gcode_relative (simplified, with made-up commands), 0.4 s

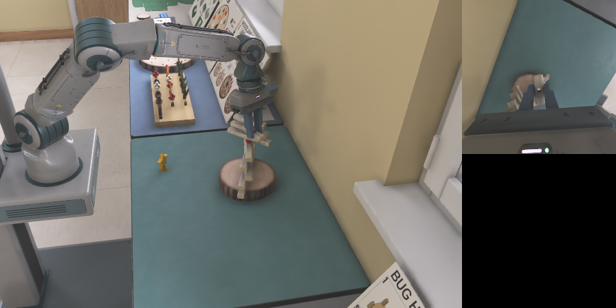R 634 -150 256, 9 -17 -98, -86 -51 1, 20. Camera 384 -1112 910, 15 79 -59, 98 -18 2

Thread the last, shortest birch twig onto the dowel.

G91 G1 X-23.9 Y54.3 Z71.6 A0.5 B0.4 C14.0 S10.0
